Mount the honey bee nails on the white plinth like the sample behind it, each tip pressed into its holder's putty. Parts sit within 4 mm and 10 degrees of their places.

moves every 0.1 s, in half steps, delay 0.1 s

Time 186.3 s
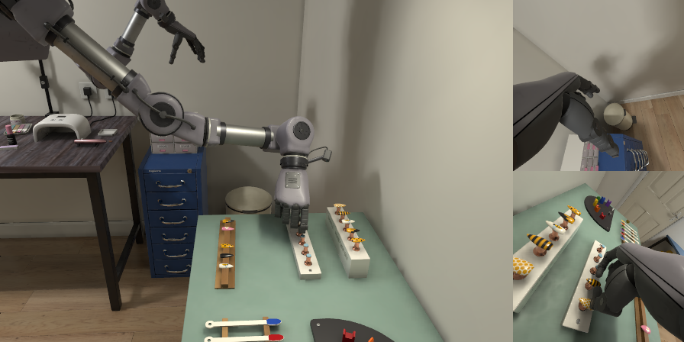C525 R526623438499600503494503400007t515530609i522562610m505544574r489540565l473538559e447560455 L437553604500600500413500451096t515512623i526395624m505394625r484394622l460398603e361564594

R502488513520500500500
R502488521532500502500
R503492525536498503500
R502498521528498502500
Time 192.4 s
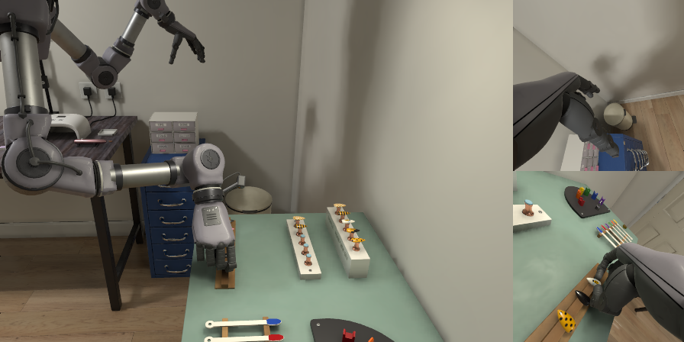C525 R484628409500600498529498404002t516533608i522557609m505544571r489540563l473538558e399571406 L437553604500600500413500451096t515512623i526395624m505394625r484394622l460398603e361564594

R537458518502512500500
R561458531502516500500m500500499l500501499
R577466542502518500500
R585476546502518500500
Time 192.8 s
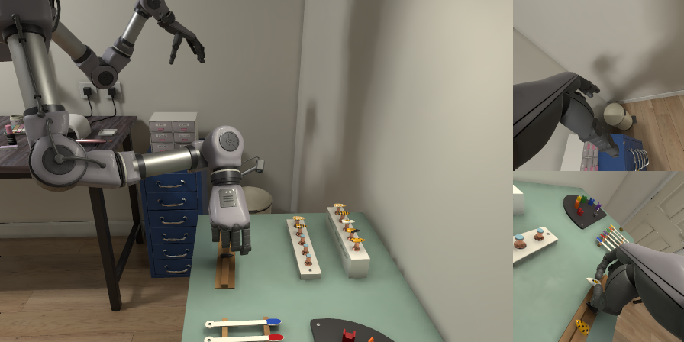C525 R494619414500600500519500402001t515534608i522557610m505544570r489541562l473538556e409572411 L437553604500600500413500451096t515512623i526395624m505394625r484394622l460398603e361564594

R587486546502518500500
R588494547502518500500
R579500541500518498500
R565502534500518498500
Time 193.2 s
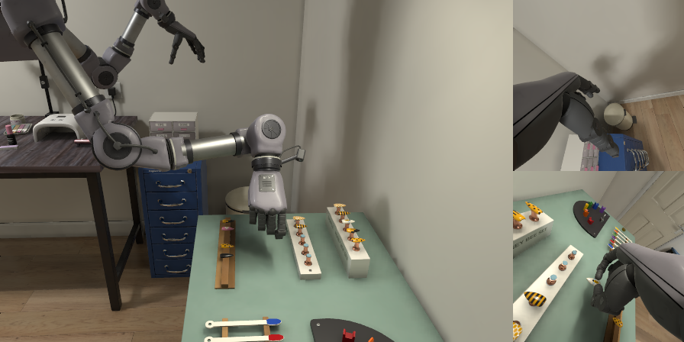C525 R513617424499600502505502400001t515534608i522557610m505544569r489541562l473539556e429572432 L437553605500600500413500451096t515512623i526395624m505394625r484394622l460398603e361564594

R548504524500516498500
R532504515500512498500
R517504508500508500500
R509502506
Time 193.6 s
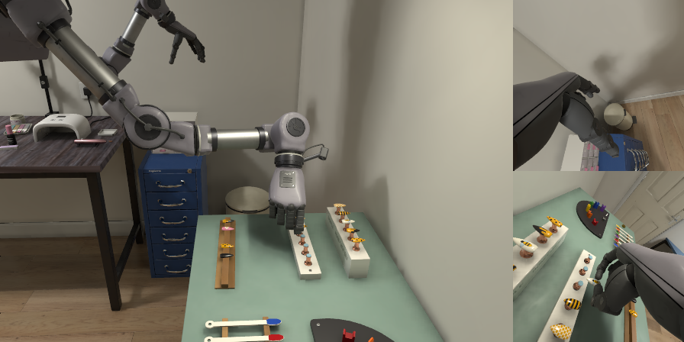C525 R522617429500600502494502400001t515534608i522557610m505544569r489541562l473539556e441565445 L437553604500600500413500451096t515512623i526395624m505394625r484394622l460398603e361564594

hold
hold
hold
hold
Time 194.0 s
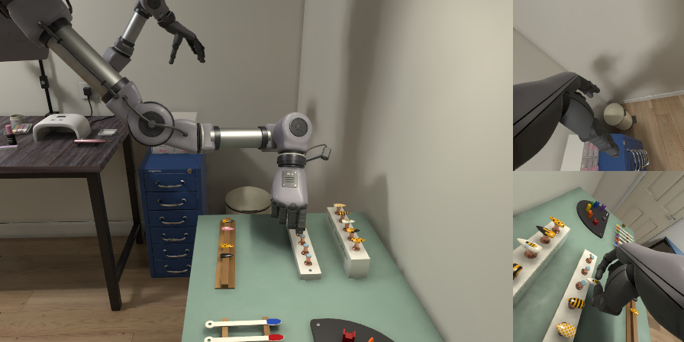C525 R523618429500600502494502400001t515534608i522557610m505544569r489541562l473539556e443564447 L437553604500600500413500451096t515512623i526395624m505394625r484394622l460398603e361564594

R506504501
R512508500500502500500
R514512503
R512514502
R506516501502502500500
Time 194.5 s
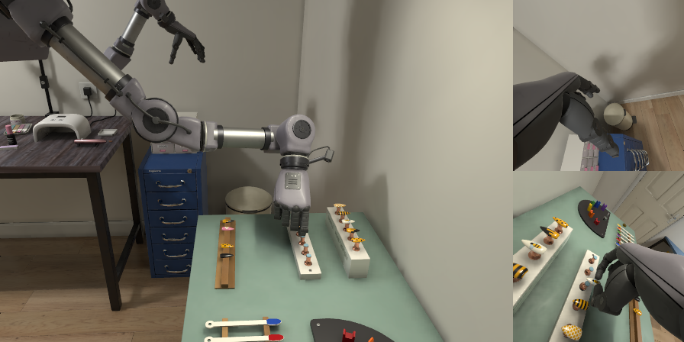C525 R525619429500600502493502400001t515534608i522557610m505544569r489541562l473539556e445561449 L437553604500600500413500451096t515512623i526395624m505394625r484394622l460398603e361564594

R502516498
R502512498
R500508500
hold
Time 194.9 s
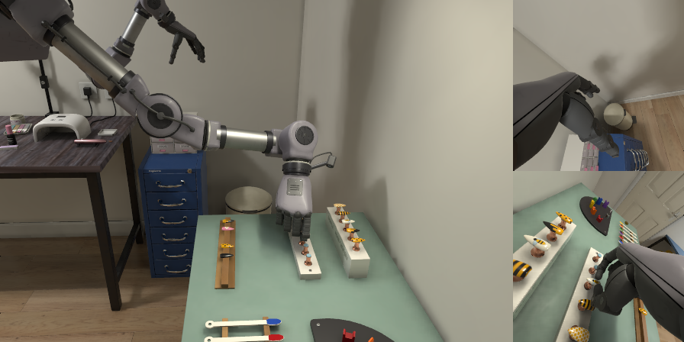C525 R526622429499600503492503400001t515534608i522557610m505544569r489541562l473539556e447560450 L437553604500600500413500451096t515512623i526395624m505394625r484394622l460398603e361564594

hold
hold
Rt500501500i500498499
Rt500500499i500501500
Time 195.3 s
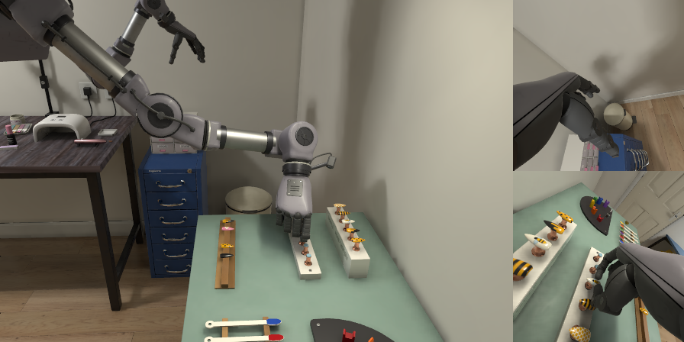C525 R526623429499600503492503400001t515534608i522557610m505544569r489541562l473539556e447560450 L437553604500600500413500451096t515512623i526395624m505394625r484394622l460398603e361564594

Rt500499500
hold
Rt500497500i500504500m500500501r500500501l500500501
Ri500505500m500500503r500499503l500499502
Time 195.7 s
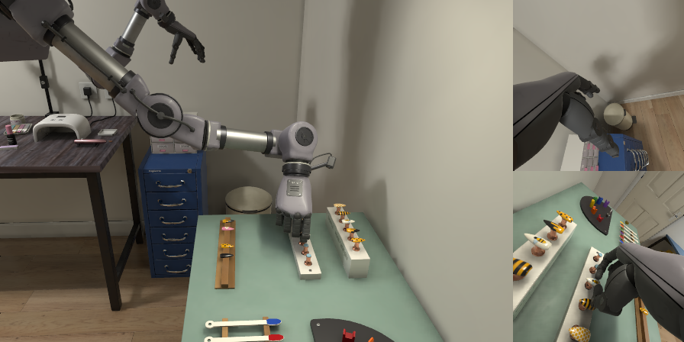C525 R526623429499600503492503400002t515533608i522558610m505544569r489541562l473539556e447560450 L437553604500600500413500451096t515512623i526395624m505394625r484394622l460398603e361564594

Rm500500504l500499503
Rt500499501r500500502
R500496500m500500502r500500501
R500490500r500500501l500500501
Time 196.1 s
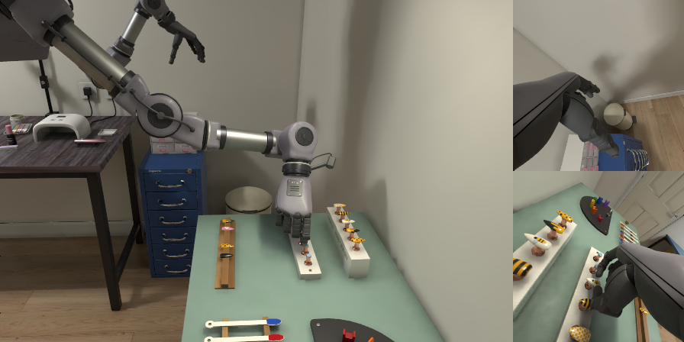C525 R526623429499600503492503400007t515531608i522562610m505544573r489540565l473538559e447560450 L437553604500600500413500451096t515512623i526395624m505394625r484394622l460398603e361564594

R501486504506500499500
R502486513520498500500
R502488519532496502500
R503494523536496503500
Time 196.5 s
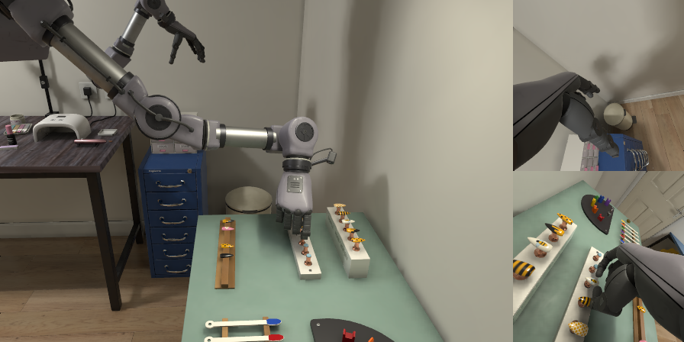C525 R526620431500599510493510401008t515530609i522562610m505543574r489540566l473538559e446561448 L437553605500600500413500451096t515512623i526395624m505394625r484394622l460398603e361564594

R504498519526498501500
R502504511512498500500
R499508504
R500506500
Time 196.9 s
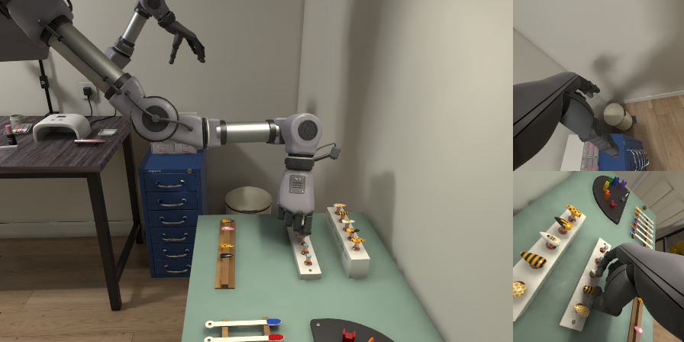C525 R527620436498596528495528404008t515530609i522563610m505543574r489540566l473538560e446560444 L437553604500600500413500451096t515512623i526395624m505394625r484394622l460398603e361564594

R500504498
R500504500
hold
R500500500
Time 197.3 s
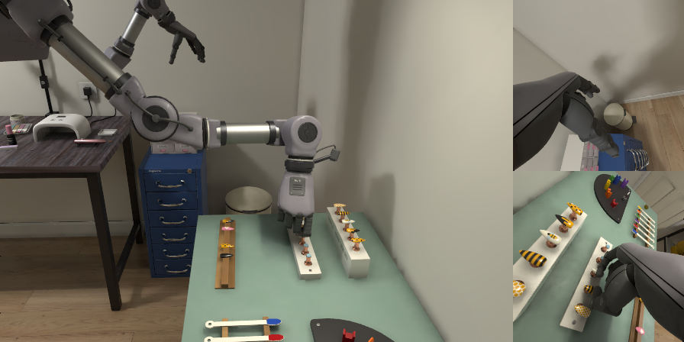C525 R527621436498596528495528404007t515530609i522562609m505543574r489540566l473538560e446560444 L437553604500600500413500451096t515512623i526395624m505394625r484394622l460398603e361564594

R500496500i500501500
R500490500
R500484500
R500480500
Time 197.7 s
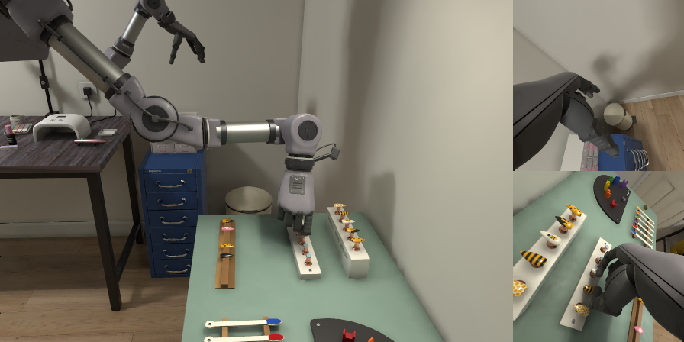C525 R527619436498596528495528404008t515530609i522562609m505543574r489540566l473538560e446560444 L437553604500600500413500451096t515512623i526395624m505394625r484394622l460398603e361564594

R498482500
hold
R500498500
hold
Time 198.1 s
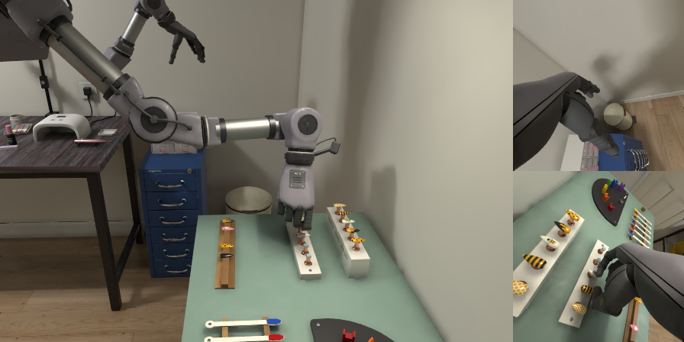C525 R527616436498596528495528404008t515530609i522563609m505543574r489540566l473538560e446560443 L437553604500600500413500451096t515512623i526395624m505394625r484394622l460398603e361564594

hold
R484498507496496499500
R464496515492492498500
R442496523490488498500
